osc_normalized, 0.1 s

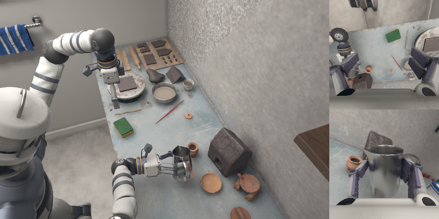R 578 16 121, 100 -4 -5, -2 -90 44, 80. L 373 239 296, 0 0 -100, 0 100 0, 120. Camera 424 -389 907, 14 64 -75, 98 -21 0

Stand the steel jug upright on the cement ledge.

[-0.043, -0.004, -0.010, 0.115, 0.007, 0.039, 0.04, 0.000, 0.000, 0.000, 0.000, 0.000, 0.000, -1.00]
